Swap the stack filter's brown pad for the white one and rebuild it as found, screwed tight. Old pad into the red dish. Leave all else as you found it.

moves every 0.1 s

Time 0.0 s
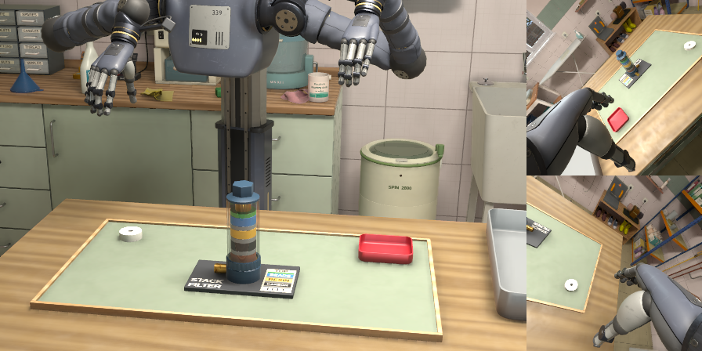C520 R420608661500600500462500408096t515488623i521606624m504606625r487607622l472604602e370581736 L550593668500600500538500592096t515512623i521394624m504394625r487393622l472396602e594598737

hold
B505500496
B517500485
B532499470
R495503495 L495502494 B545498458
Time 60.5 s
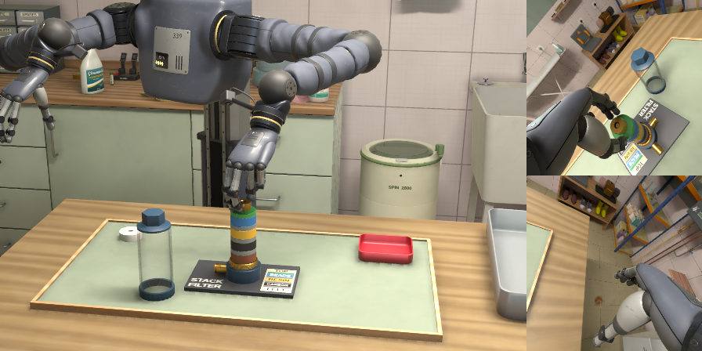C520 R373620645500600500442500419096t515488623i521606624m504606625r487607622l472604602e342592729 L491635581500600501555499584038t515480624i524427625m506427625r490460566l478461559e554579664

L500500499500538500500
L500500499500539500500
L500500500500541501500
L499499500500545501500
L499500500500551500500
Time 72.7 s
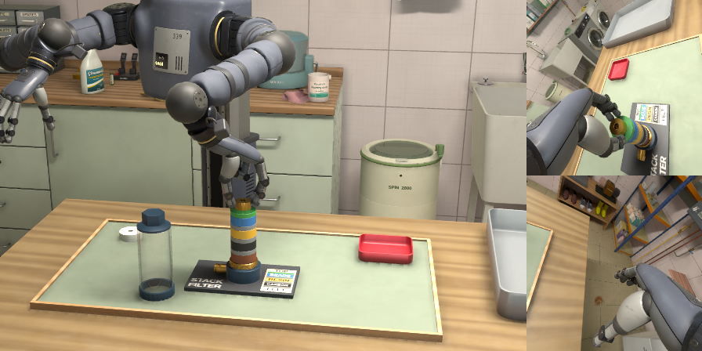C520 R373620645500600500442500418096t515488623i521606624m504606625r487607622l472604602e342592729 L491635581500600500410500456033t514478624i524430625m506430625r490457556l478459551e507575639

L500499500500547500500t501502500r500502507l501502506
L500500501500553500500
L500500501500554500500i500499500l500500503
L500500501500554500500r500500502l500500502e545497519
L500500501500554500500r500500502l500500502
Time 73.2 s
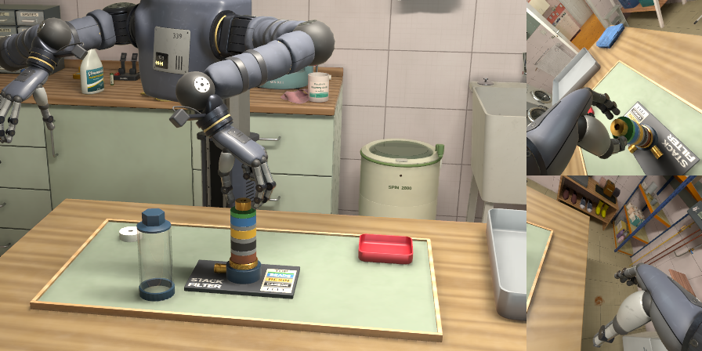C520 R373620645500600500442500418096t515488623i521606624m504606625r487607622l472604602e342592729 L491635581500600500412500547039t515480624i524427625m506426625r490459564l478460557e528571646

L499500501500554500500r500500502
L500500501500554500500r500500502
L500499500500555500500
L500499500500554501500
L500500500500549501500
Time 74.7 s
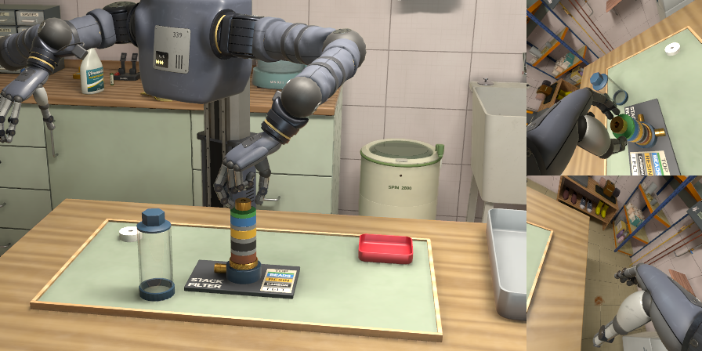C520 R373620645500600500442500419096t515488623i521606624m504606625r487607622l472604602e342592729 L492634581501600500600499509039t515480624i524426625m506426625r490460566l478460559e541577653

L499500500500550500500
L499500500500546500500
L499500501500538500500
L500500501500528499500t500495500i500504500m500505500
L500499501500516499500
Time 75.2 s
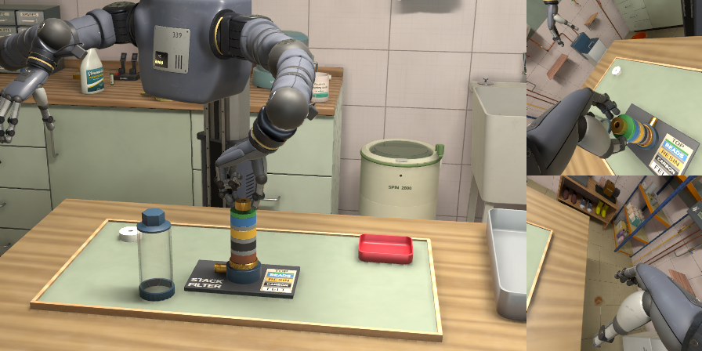C520 R373620645500600500442500419096t515488623i521606624m504606625r487607622l472604602e342592729 L491635581499600500579501438037t515479624i524427625m506427625r490460566l478460559e512581640

Lt500495500i500504500m500505500
Lt500496500i500504500m500505500
Lt500496500i500504500m500505500
Lt500496500i500504500m500505500
L500500500500496499500t501499500i500501500m500502499
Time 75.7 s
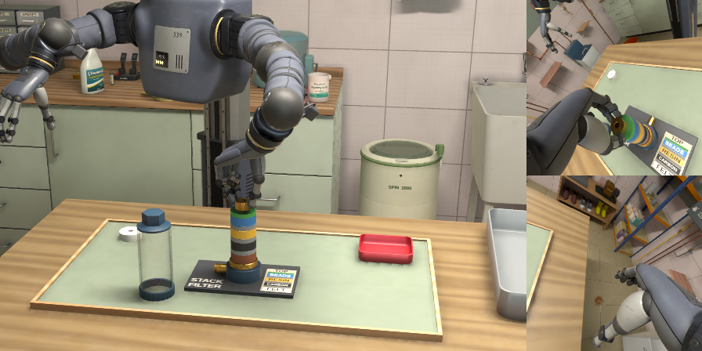C520 R373620645500600500442500419096t515488623i521606624m504606625r487607622l472604602e342592729 L491634581499600500575500434026t514474625i524433625m506434626r490460566l478460559e508582639

L501501500500486499500t501493498i499502499m500504498r500500499
L502501500500474500500t502486496i499505498m500506497r500500497l500500497
L502500500500463500500t502484495i499506498m500507497l501500497
Re500500499 L501499500500455500500t502485496i499507498m500508497r500500497e562493529
L501499501500450501500r500500497l501499498
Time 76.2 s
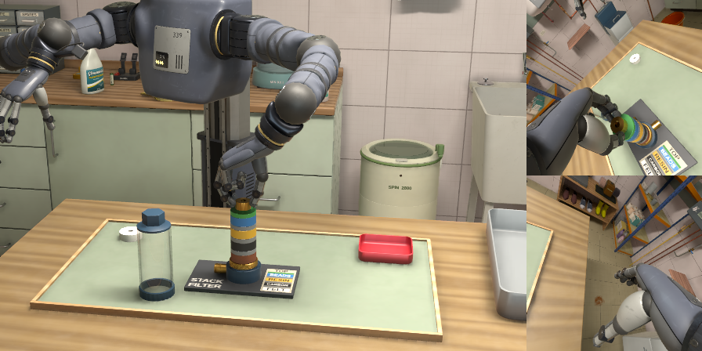C520 R373620645500600500442500418096t515488623i521606624m504606625r487607622l472604602e342592729 L491635581501600500598499480023t515471624i524433625m507434625r490460563l479460556e533579647

L500499501499447501500l500499498
L500499501499450501500r500500497l500500498
L500499501499455501500r500500497l500500498
L500500500500459500500
L500500500500460500500r500499497l500499498
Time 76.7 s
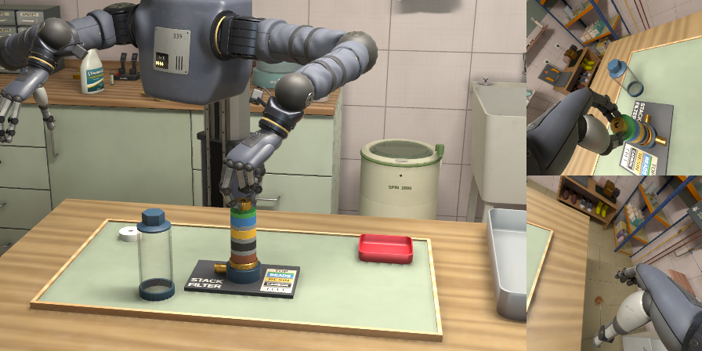C520 R373620645500600500442500419096t515488623i521606624m504606625r487607622l472604602e342592729 L491635581501600501578499562023t514472624i523433625m507434625r490460559l479460553e552580662

L500499501500460500500
L499499500500460500500
L500499500499459500500
L500499500499458500500r499499499l500499499
L499500499500453500500e484492485
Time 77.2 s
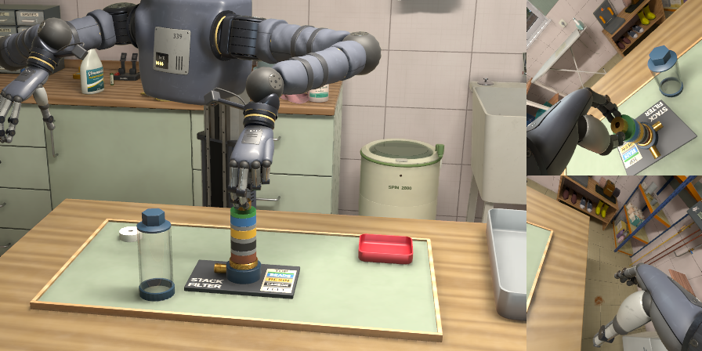C520 R373620645500600500442500419096t515488623i521606624m504606625r487607622l472604602e342592729 L491635581500600500516500599023t515472624i523433625m507434625r490459557l478459552e553580663

L499499499500448500500
L500499499500445500500e468488474
L500500499500445500500
L500499499500445499500
L500499499501444499500e452492473
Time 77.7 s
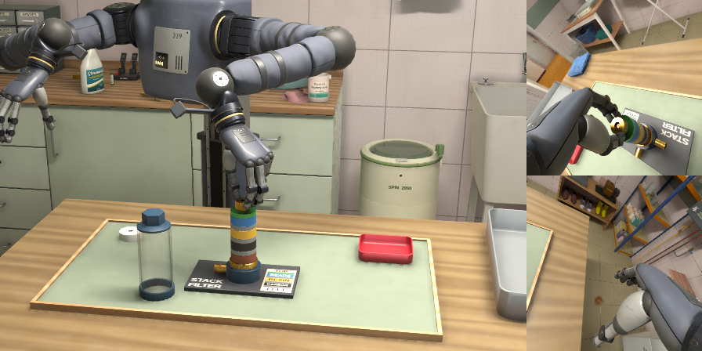C520 R373620645500600500442500419096t515488623i521606624m504606625r487607622l472604602e342592729 L491634581499600500427500568023t514473624i523434625m507435625r490458556l478458551e536575649

L500499499501444500500
L500499499500445500500i500505499m499507498r500499499
L501499499501445499500
L501499499501445500500
L501500500501453500500t505484496e460504491
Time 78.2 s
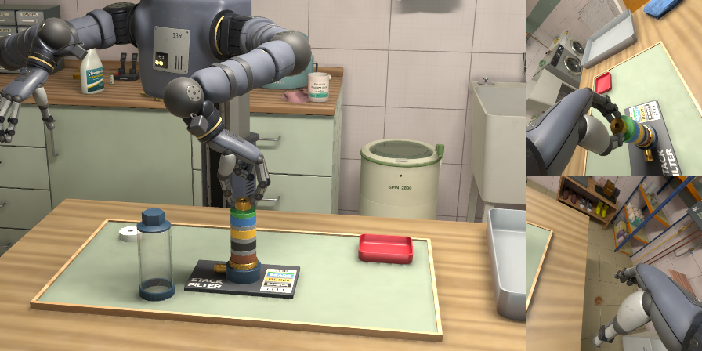C520 R373620645500600500442500419096t515488623i521606624m504606625r487607622l472604602e342592729 L491634581500600500403500474023t513473624i524434625m506435625r490457556l478458551e512577640

L501500500500465500500e468497494
L501499499500480500500
L501499499500492501500
hold
hold
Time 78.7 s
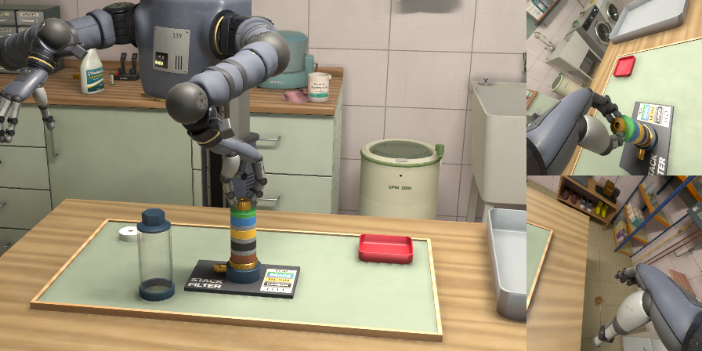C520 R373620645500600500442500419096t515488623i521606624m504606625r487607622l472604602e342592729 L491634581500600500417500444023t514472624i524434625m506435625r490457556l478458551e503577638

L501500500500500500500
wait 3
Lt503489497i499504499m500505498
Lt501497500i500501500m500502500
L502500499t500501500i500499500m500499500
L502500499500502501500t500502500i500498500m500498500
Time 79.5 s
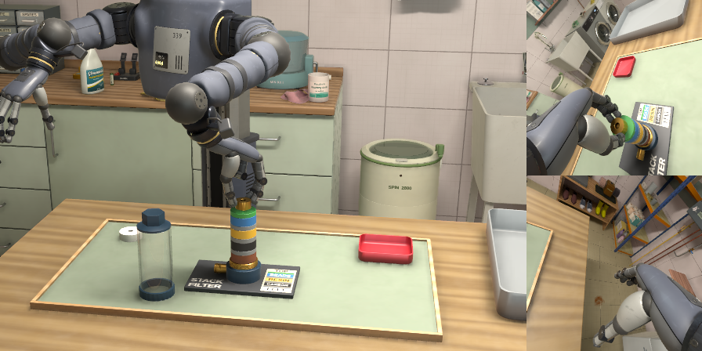C520 R373620645500600500442500419096t515488623i521606624m504606625r487607622l472604602e342592729 L491634581501600500417500444026t513474625i524433625m506434626r490457556l478458551e503576638

L501500500500511501500t501503500i500496500m500496500
L501500500501523501500t501504500i500495500m500494500r500500501e518491503
L500500500501537500500t501505500i500496500m500494500r500501502l500501501
L500499500500548500500i500497501r500502506l501502505
L500499501500553501500t501502500r500501504l500502504e544490514
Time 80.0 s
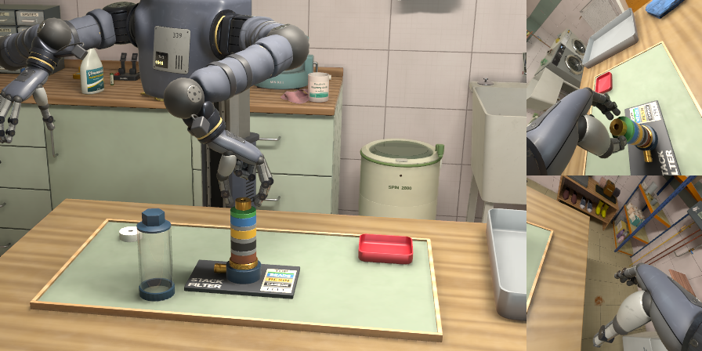C520 R373620645500600500442500418096t515488623i521606624m504606625r487607622l472604602e342591729 L492634581500600500400500492038t514480624i524428625m506427626r490459558l478459552e515573641

L500500501500554501500i500499500r500501507l501502506
L499500501500555500500
L499500501500555500500r500501504l501501504e546503523
L500500501500554500500r500500502
L500500501500554500500l500500501
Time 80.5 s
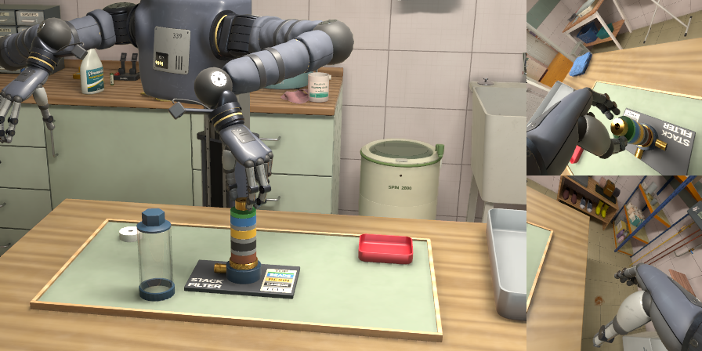C520 R373620645500600500442500418096t515488623i521606624m504606625r487607622l472604602e342592729 L491634581500600500441500581039t515480624i524427625m506426626r490460565l479461559e539573652

L500500501500554501500
L500500500500553501500
L500500500500549501500
L500500499500543501500
L500500499500540501500
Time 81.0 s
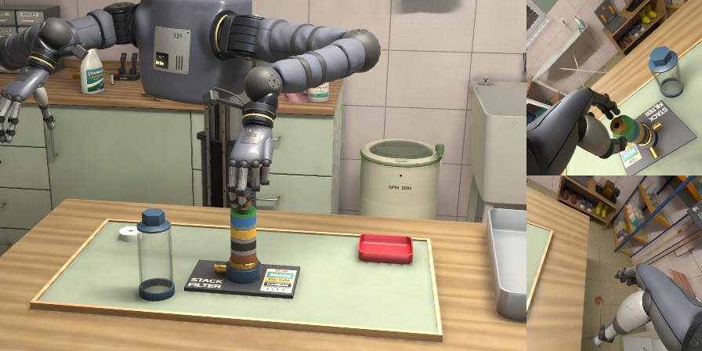C520 R373620645500600500442500419096t515488623i521606624m504606625r487607622l472604602e342592729 L491634581500600500529500596039t515480624i524427625m506426626r490460566l479461560e553579663

L500500500500539500500
L501499500500538500500
L501500500500538500500e491495492
L500500499500539500500
L499499499500541500500
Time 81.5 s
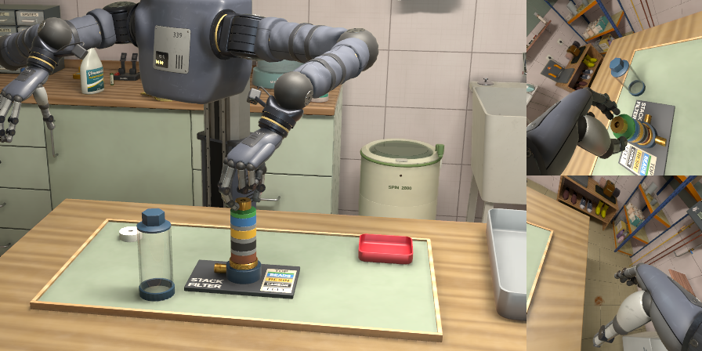C520 R373620645500600500442500418096t515488623i521606624m504606625r487607622l472604602e342591729 L492634581501600500584499554039t515480624i524427625m506426626r490460566l479461560e550578661

L499500500500545501500
L499499500500551501500
L499500500500552501500
L499500500500550500500
L499500501500545500500
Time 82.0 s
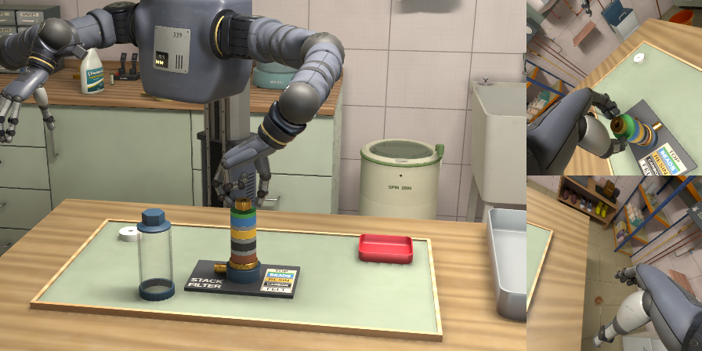C520 R373620645500600500442500419096t515488623i521606624m504606625r487607622l472604602e342591729 L492634581500600500595500468039t515480624i524427625m506426626r490460566l479461560e528578645

L499500501500536499500
L500500501500525499500t500495500i500505500m500506500
L500499501500513499500
Lt500495500i500505500m500506500
Lt500496500i500505500m500506500
